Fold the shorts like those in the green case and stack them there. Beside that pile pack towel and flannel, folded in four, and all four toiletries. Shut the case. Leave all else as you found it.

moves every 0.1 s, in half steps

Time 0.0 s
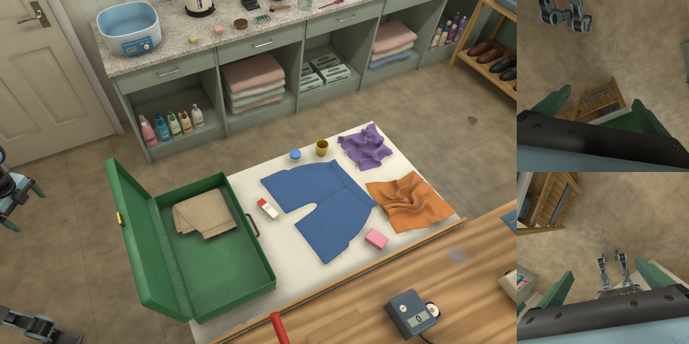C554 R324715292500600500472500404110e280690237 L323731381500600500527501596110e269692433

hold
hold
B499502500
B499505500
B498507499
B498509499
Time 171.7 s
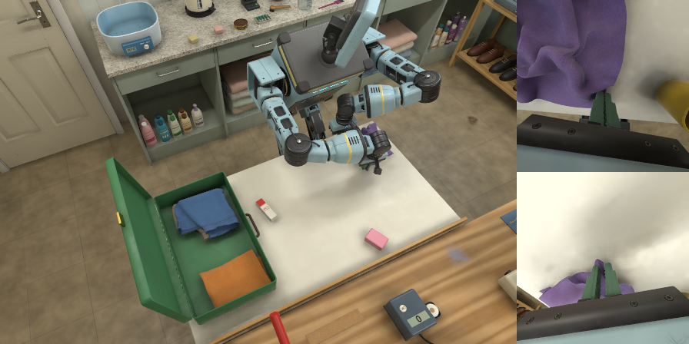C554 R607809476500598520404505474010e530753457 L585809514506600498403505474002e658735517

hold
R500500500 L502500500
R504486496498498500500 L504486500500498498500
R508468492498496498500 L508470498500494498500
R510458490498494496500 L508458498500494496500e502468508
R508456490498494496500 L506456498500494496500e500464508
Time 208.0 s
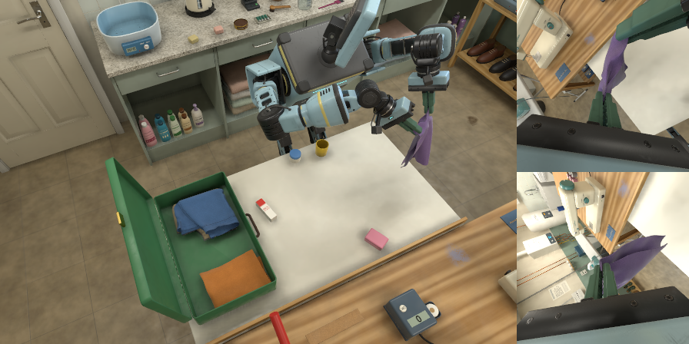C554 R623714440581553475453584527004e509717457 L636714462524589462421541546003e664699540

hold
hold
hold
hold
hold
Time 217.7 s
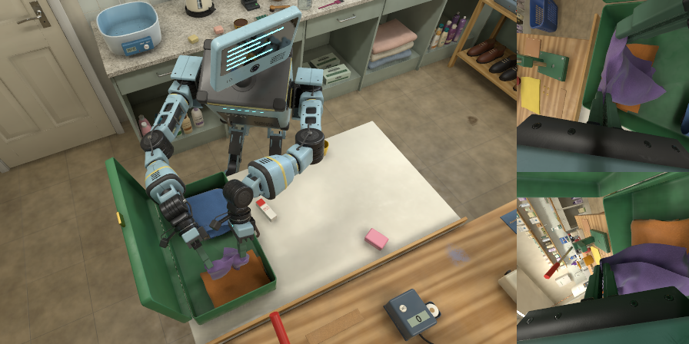C554 R457766350552545428481589541004e402751461 L479766361501586448463548579003e538728439

R510522478 L518522478
R502506492498502500500
hold
hold
hold
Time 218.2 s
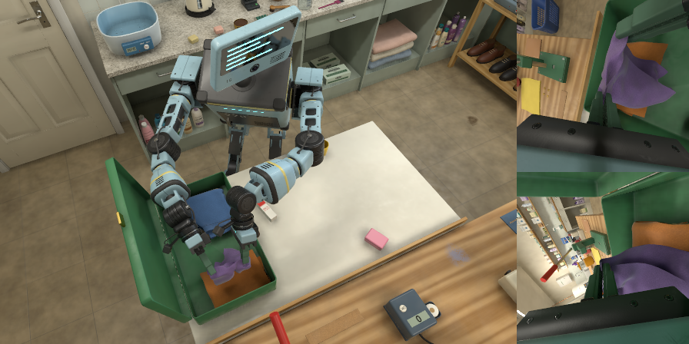C554 R459770346552543426481590540004e407752460 L481770357501585447464550579003e538730439

hold
R494472504502502502500 L500470506
R492442512 L498440514502498500500
R488428520504500502500 L494426520
R486434524 L492430524504500500500
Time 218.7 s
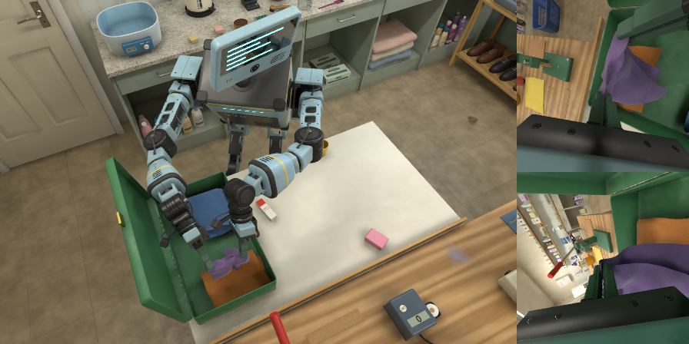C554 R457761349552545427480589541004e403747460 L480760359501585448463549579003e536725440

R486436524504502502500 L492434526
R486440526504502502500 L492436526504500502500
R484442528504500502500 L490440530504500502500
R484446532504500504500 L488442532504500502500
R480448534506502504500 L486444536504500500500
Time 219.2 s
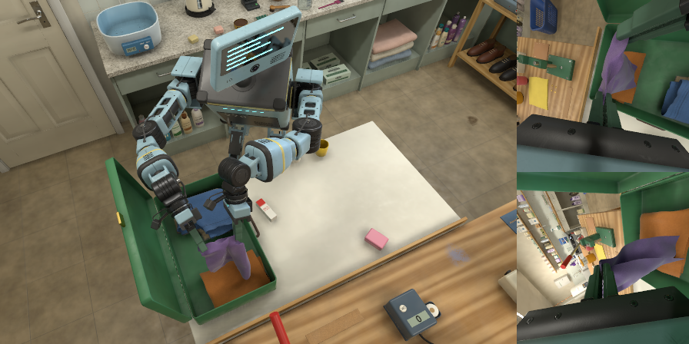C554 R454745356551549429479587545004e395738463 L477744367499587451462546581003e534717443

R480450538 L484444540506500500500
R478448544504502502500 L482444544506500502500
R474448548506502502500 L480444548506500502500
R472450554506502502500 L480446552506502502500
R472454556506502504500 L478450556506502502500
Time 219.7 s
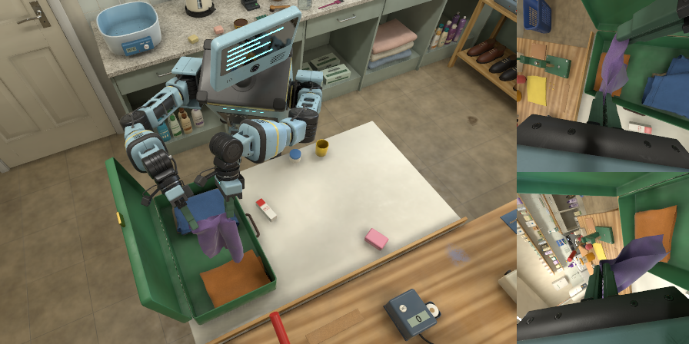C554 R449733367549552430478585549004e385730468 L472731377498589455462541583003e531709447

R470460558506502504500 L476456558508502502500
R468466558506504502500e456470534 L476462558508502502500
R468476560506504502500 L474470558508502504500
R468484560506502504500 L474480560506502504500
R470494558506502504500 L476488560506502502500
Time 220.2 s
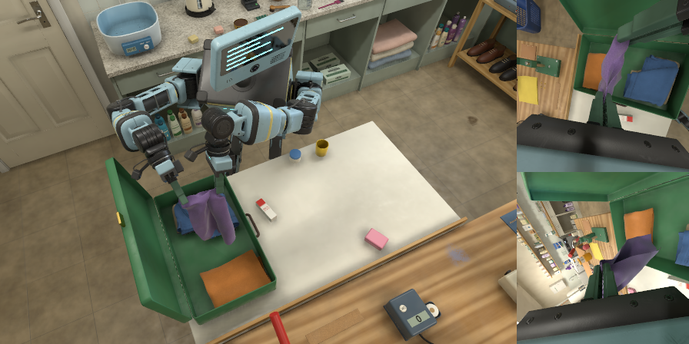C554 R441724382546557432478582553004e373724477 L465722392494591460463535586003e529704450

R470500558508502504500 L476494558508502502500
R468504560508502504500 L474498558508502502500e500488508
R466502562506504504500 L474498560508500502500e498486510
R466502562508504504500 L472498562508500502500
R468502562508502504500 L471498564508502502500
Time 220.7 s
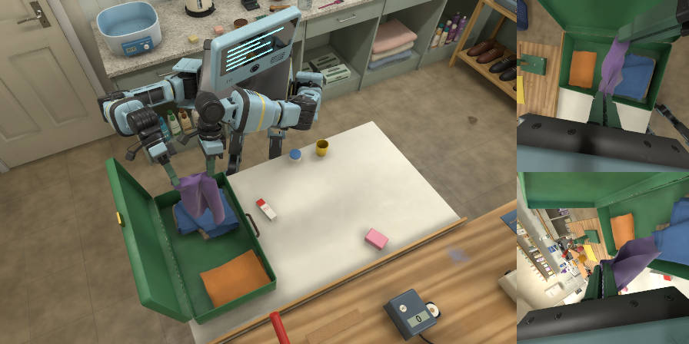C554 R433723400543562435476578559004e362723487 L456721410491594466464528589003e528701452

R467504564508502504500 L471498564508502502500
R465504566508502504500 L471498564508502502500
R463504566508502504500 L469500566508502502500
R466504562508502504500 L471500564508502502500
R478504540 L484498540
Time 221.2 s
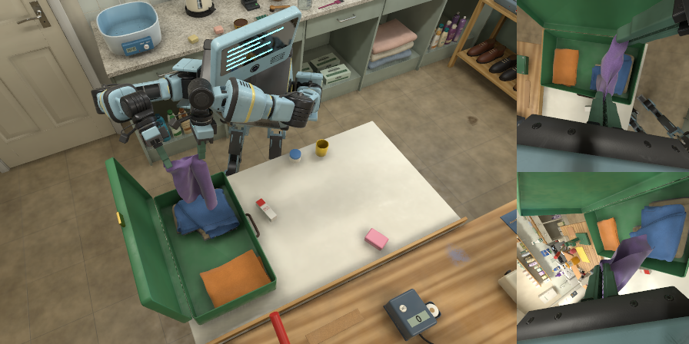C554 R424724417541567439475573564004e353724498 L448721427488596473465522591003e525700454

R492502514504502502500 L496498514
hold
hold
hold
hold
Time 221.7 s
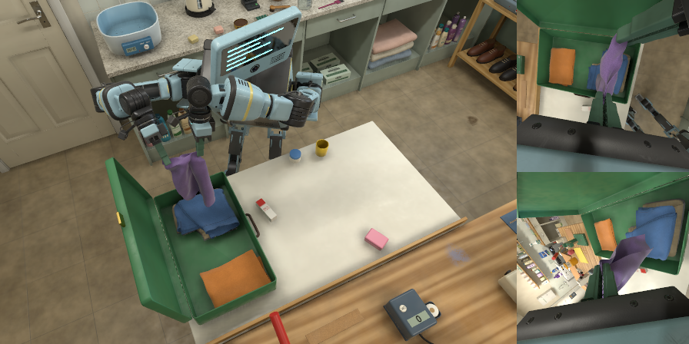C554 R423724419541568439475572565004e353724499 L447721428488596474465521591003e524699454

hold
hold
L504498502
hold
hold
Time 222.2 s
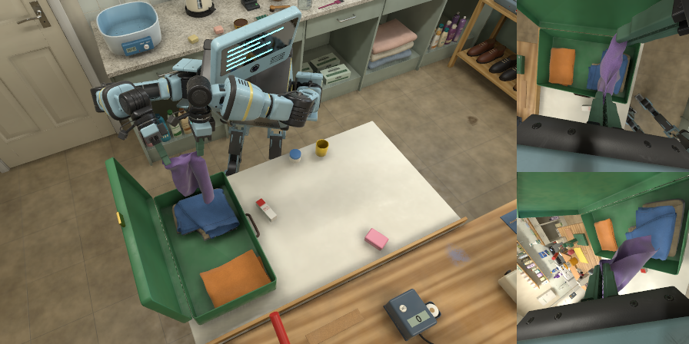C554 R423724419541569440475572565004e353724499 L447721428488596474465521591003e524699454

hold
R498502500
hold
hold
hold
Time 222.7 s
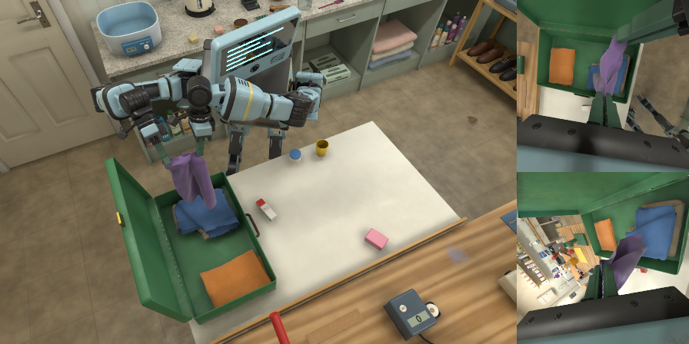C554 R423724419541568440475572565004e353724499 L447721428488596474465521591003e524699454

hold
hold
hold
hold
hold
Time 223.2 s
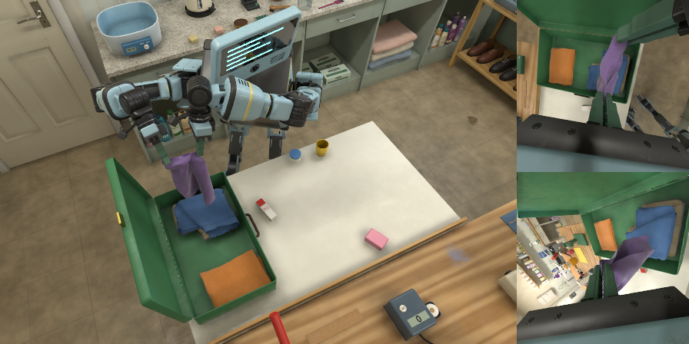C554 R423724419541569440475572565004e353724499 L447721428488596474465521591003e524699454

hold
hold
hold
hold
hold
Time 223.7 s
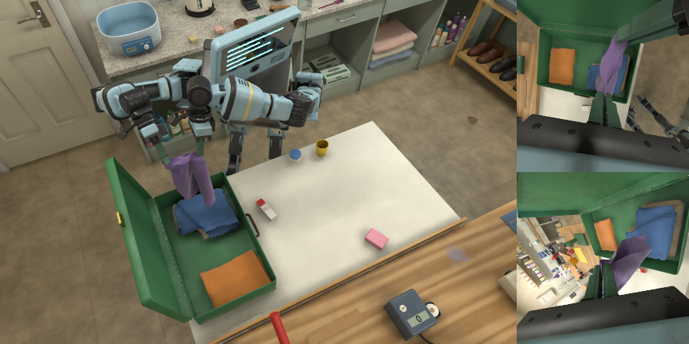C554 R423724419541569440475572565004e353724499 L447721428488596474465521591003e524699454

hold
hold
hold
hold
hold
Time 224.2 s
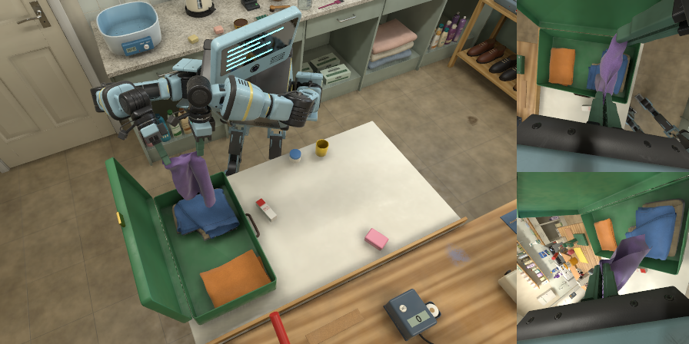C554 R423724419541569440475572565004e353724499 L447721428488596474465521591003e524699454

hold
hold
hold
hold
hold
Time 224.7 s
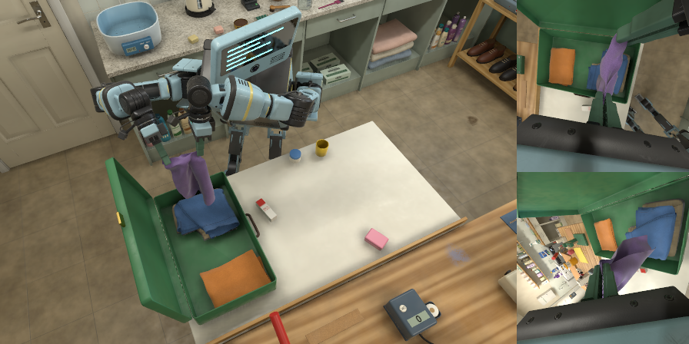C554 R423724419541569440475572565004e353724499 L447721428488596474465521591003e524699454

L504498500500500502500
R498502498500498500500 L504500502498500504500
R496502496500494498500 L506502504498498508500
R494500496502494498500 L506502504498498510500
R494500496502494498500 L506502504496500510500
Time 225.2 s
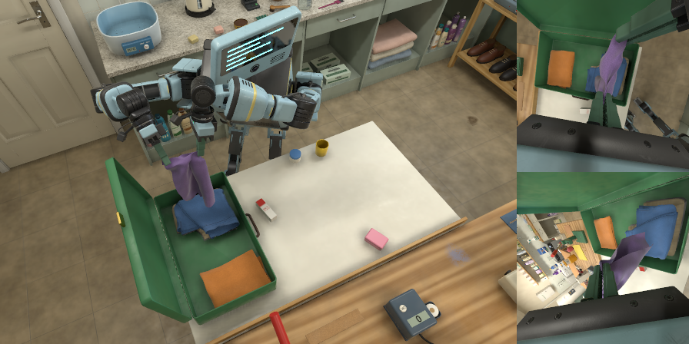C554 R423724419544568441474572564004e353725499 L447722429484595472464520591003e528700453

R494502496502494496500 L508502502496498508500
R492502496502494496500e498502502 L508502502496498508500
Re498498504
hold
L506498502
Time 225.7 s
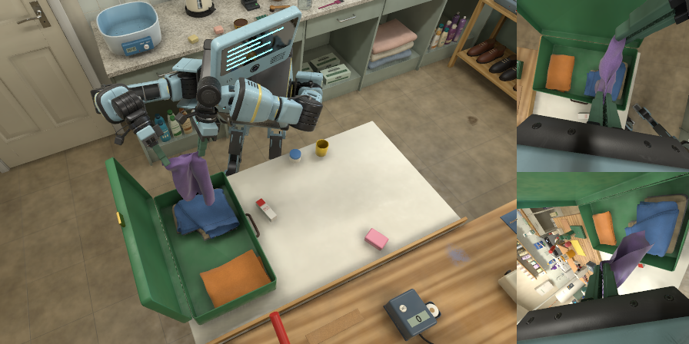C554 R423724419549567445473572564004e352726499 L448723429477592469462521590003e532701451

hold
hold
hold
hold
hold
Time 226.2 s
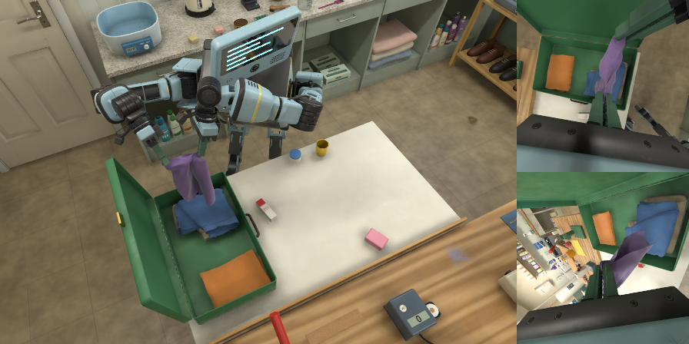C554 R423724419549567445473572564004e352726499 L448723429477592469462521590003e532701451

hold
hold
hold
hold
hold
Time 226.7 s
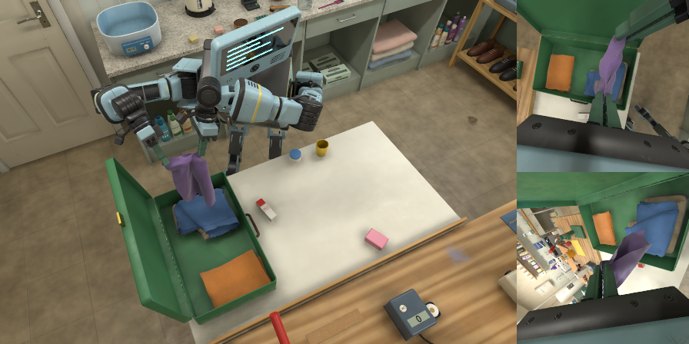C554 R423724419549567445473572564004e352726499 L448723429477592469462521590003e532701451

hold
hold
R484510522 L494504524
R472516544500502504500 L482510546502498498500
R470520548498504504500 L478514550
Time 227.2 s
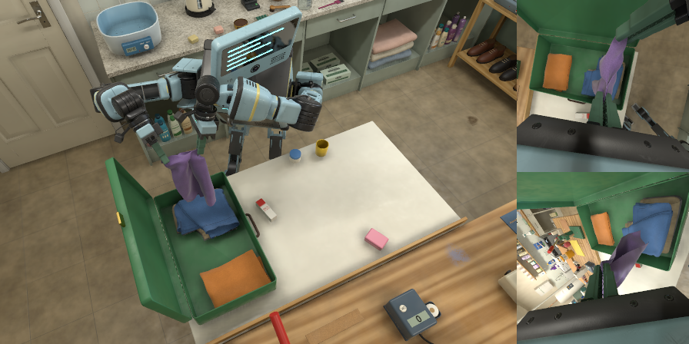C554 R421725422549567445473572564004e350727503 L446724432477592469462520590003e530701452

R476524536 L482516540500500496500
R486526522 L492520524
R492528512 L498524512
R496532498 L504530500
R502538486 L508534488
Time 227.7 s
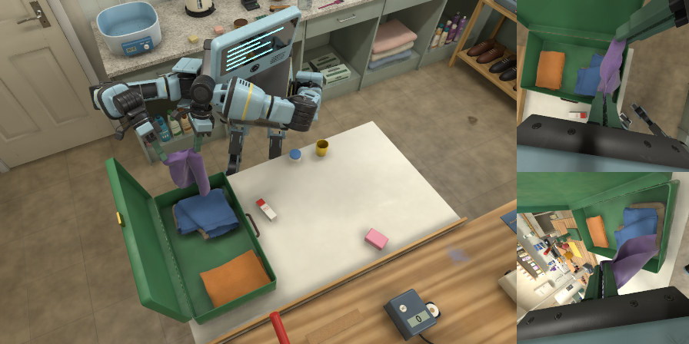C554 R418732429548567444473572564004e346731509 L442730439479593469462521590003e528702451

R508538476498502502500 L514534478500498498500
R512534470496502500500 L518530472498498498500
R514524466e508502482 L520522466496500498500
R514516462498502500500 L522514462
R516510458496502500500 L524508458496500498500
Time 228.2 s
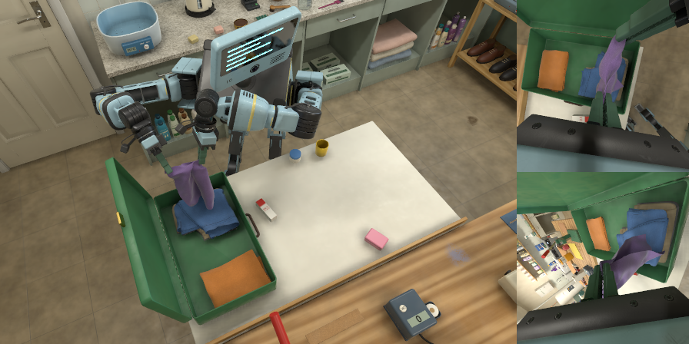C554 R421739421548566442474574562004e347733505 L446738431480592468462523590003e532707448

R520508452494502500500 L528506454496500498500
R520508450496504500500 L528506450496502498500
R522508448496504498500 L530506448496502498500
R522508448494502498500 L530506448494500496500
R520510448494502500500 L530506448494500496500
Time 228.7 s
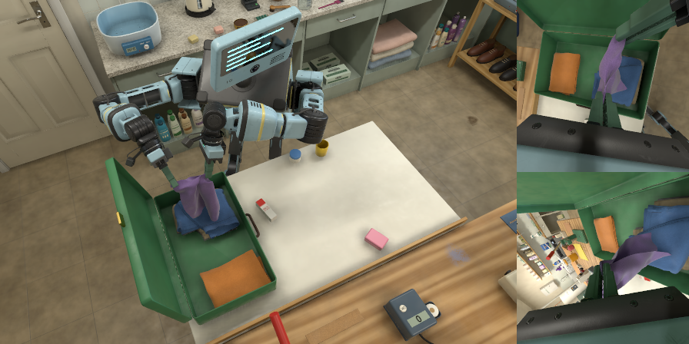C554 R428741408548563439476577559004e353734495 L452740418481591464464528589003e537710446

R520512448494502500500 L528508450494500496500
R522514448494502498500 L530512448494500496500
R522518446492502498500e524504470 L530516448494498496500
R522520446492502498500 L530516448492498496500
R522520448492502498500 L530518450492498494500
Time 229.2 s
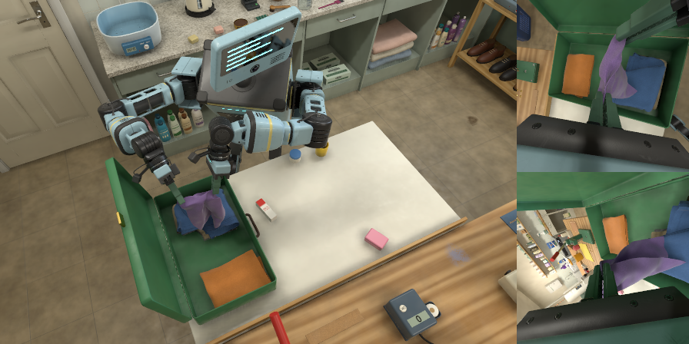C554 R433745395549558436477580555004e360736486 L458743405483590460465533588003e541713444

R522522448494502498500 L530520450492498494500
R520524450494502498500 L530522452492500496500e518506496
R520526452492502498500 L530524454492500496500
R518526456492502498500 L528524456492498494500
R516528458494502498500 L526526458492498494500
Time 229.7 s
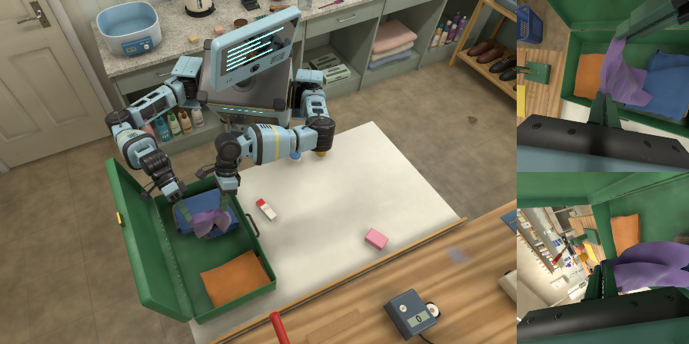C554 R440751382551553432480584551004e367740478 L465749393487587453466540585003e544716442

R516530458492502500500 L524528460492498496500
R516532460492502500500 L526530460492498496500
R514532462494502498500 L526532462494498496500
R514536462494502498500 L524534464494498496500
R512538462492504498500 L522536464492498494500
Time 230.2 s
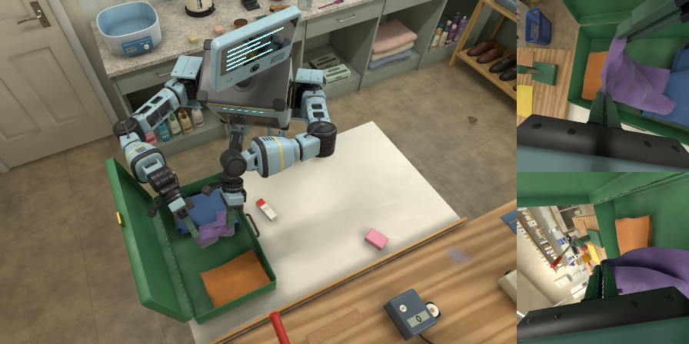C554 R445759372552548429481587546004e374746473 L470757382490585448467546582003e547721441

R512538464492504498500 L522538466492500494500
R512540468494502500500 L522542468494500496500
R510540472494502500500 L520538472494498496500
R504524482 L516524484
R498508492 L508508494
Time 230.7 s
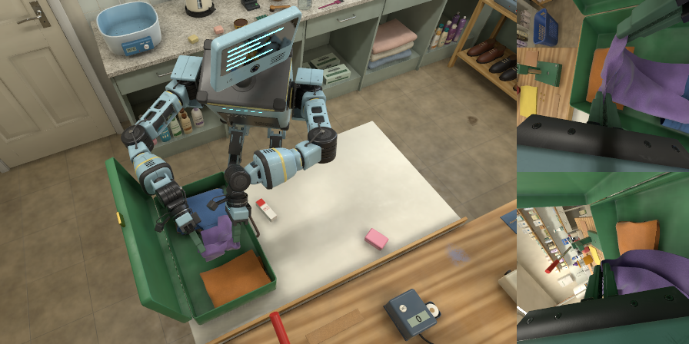C554 R449769364552543426483590541004e380752469 L474767374493582443469552579003e548726439

hold
hold
hold
hold
hold
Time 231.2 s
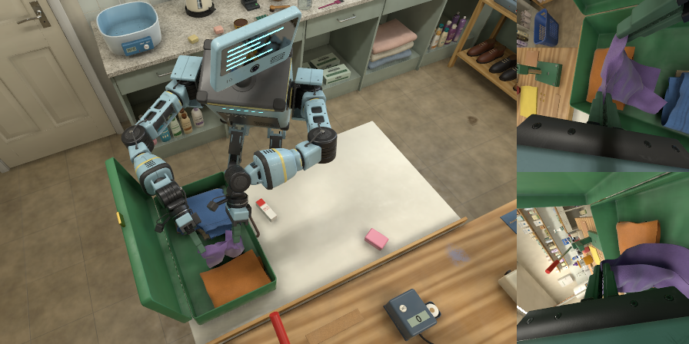C554 R449769364551543426483590541004e380752469 L474768374493582443469552579003e548726439

hold
hold
hold
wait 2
R496468502502500502500 L506468504502498500500
R498438504506500504500 L506436508506496502500
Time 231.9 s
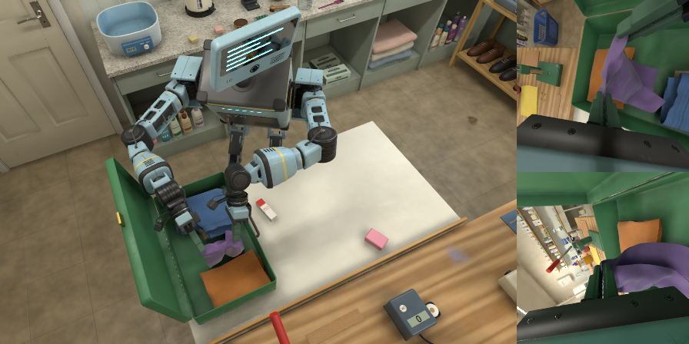C554 R449765364552544427482589542004e380751469 L474763374493582444468551580003e548725439

R500422508508500504500 L506422514506496502500
R502428512508498504500 L508428516506496502500
R504430514506498504500 L510432518508496502500
R506434516506500502500e506452500 L512434520508498502500
R506438520506500502500 L514436522506498502500
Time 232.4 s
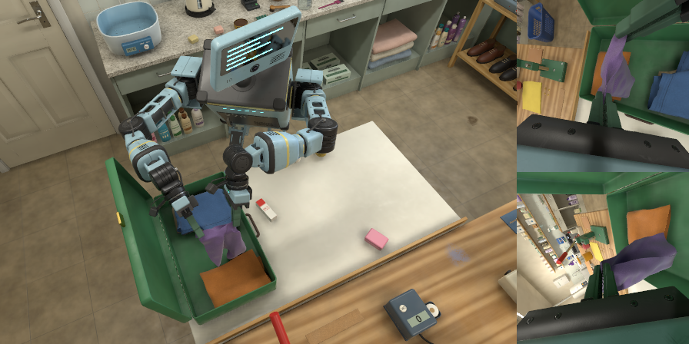C554 R451746368552550431480586547004e382739468 L475745379492586449465545582003e547717442

R508440522504498504500 L514438524504496502500
R508444524504498504500 L514444526504496502500
R510446526504500502500 L516444528504498502500
R514448530504500502500 L520446532506498500500
R518450536504500502500 L522448536506498500500
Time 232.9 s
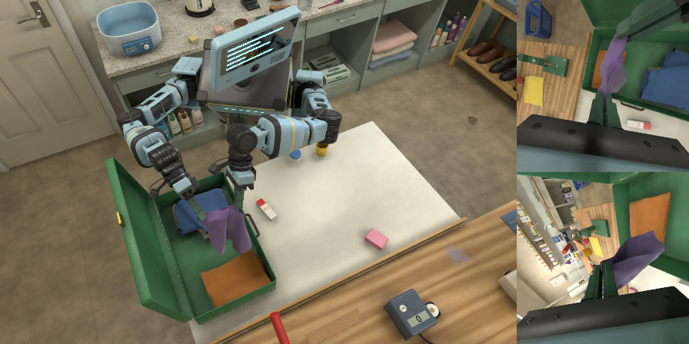C554 R454733374552553433477584549004e383730469 L478732385491587452463542583003e548709445

R520452540504500502500 L524450542504498502500
R522454544504500504500 L526454546504498502500
R524458548504500504500 L530456550
R526460552504500502500 L530458554504498500500e534472522
R528462554 L532460556
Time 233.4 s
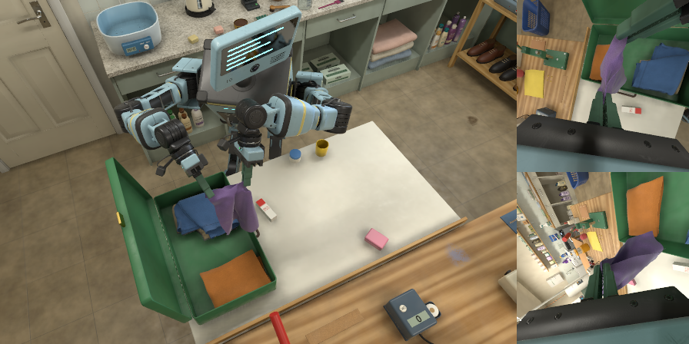C554 R461721386551557435476582552004e383721472 L485720397490589454461539584003e556703449

R526466552502500502500 L532464556504500500500
R518480534 L522478536
R506492512
hold
hold
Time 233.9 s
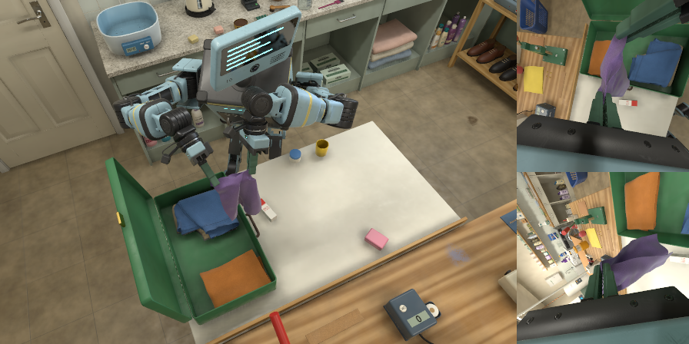C554 R464716393551558436475581553004e383717473 L489715404490589456461537584003e560701452

hold
B500500502
B500500510
B500499523
B501498536
